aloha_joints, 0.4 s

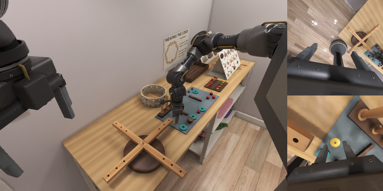R joints 70 51 -116 98 -50 -17 -70, 411 -391 843, 0 0 -100, 39 -92 0, 47. L joints 134 14 -131 74 -77 48 139, 588 236 1352, 0 0 -100, 0 -100 0, 110. Torso joints 893. Camera 367 357 1552, 25 -78 -58, -96 -28 -5
[2.340, 0.252, -2.290, 1.295, -1.352, 0.836, 2.429, 1.00, 1.225, 0.898, -2.029, 1.707, -0.867, -0.303, -1.223, 0.43, 0.893]

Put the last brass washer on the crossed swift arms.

[2.340, 0.252, -2.290, 1.295, -1.352, 0.836, 2.430, 1.00, 1.175, 0.871, -2.029, 1.644, -0.817, -0.303, -1.251, 0.43, 0.893]
